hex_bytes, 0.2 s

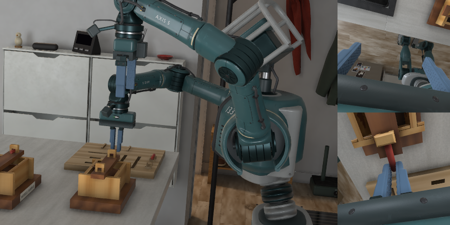R -138 508 1776, -1 100 -2, -99 -1 13, 10. L -88 233 1337, 0 100 0, 12 0 99, 110. Base. Camera 1545, 1 21 98, 100 -7 0

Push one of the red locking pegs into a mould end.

8767FE802800800800FFE800800800800800800000800800800
